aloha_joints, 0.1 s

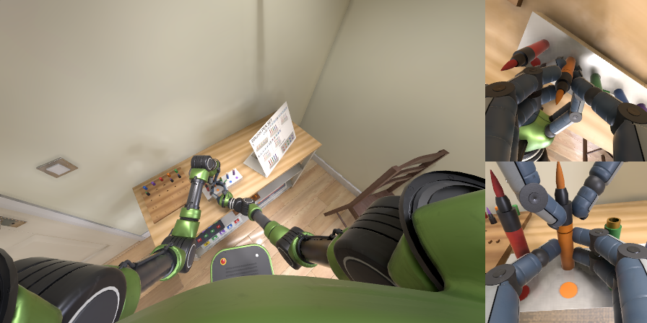R joints -28 2 53 120 -48 -40, 521 89 66, 88 46 -11, 46 -89 0, 8, tips 0 -13 145, 12 12 146, -12 12 146. L joints -15 8 92 11 -70 158, 530 88 110, -12 10 -99, 80 -58 -15, 11, tips 0 14 146, 12 -14 147, -12 -14 147. Torso joints 747. Base. Camera 102 -10 939, 54 -8 -84, -15 -99 0
[-0.268, 0.137, 1.601, 0.187, -1.224, 2.753, 0.09, 0.000, 0.014, 0.146, 0.012, -0.014, 0.147, -0.012, -0.014, 0.147, -0.482, 0.036, 0.930, 2.088, -0.832, -0.706, 0.06, 0.000, -0.013, 0.145, 0.012, 0.012, 0.146, -0.012, 0.012, 0.146, 0.747, 0.000, 0.000, 0.000]

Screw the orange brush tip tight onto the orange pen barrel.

[-0.287, 0.129, 1.610, 0.091, -1.183, 2.919, 0.03, 0.000, 0.010, 0.144, 0.012, -0.010, 0.146, -0.012, -0.011, 0.147, -0.482, 0.036, 0.929, 2.088, -0.832, -0.706, 0.00, 0.000, 0.009, 0.134, 0.012, -0.007, 0.136, -0.012, -0.007, 0.137, 0.747, 0.000, 0.000, 0.000]
